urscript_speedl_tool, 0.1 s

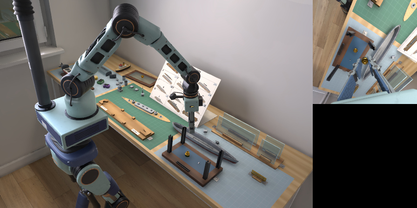R 200 776 992, 14 99 1, 3 -1 100, 23. Base. Camera 936, 2 55 84, 100 -4 0

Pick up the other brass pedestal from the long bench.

speedl(in_tool([-0.074, -0.200, 0.097, 0.01, 0.34, -0.19]), a=5)
rq_move(226)
set_base([0.000, 0.000, 0.00])
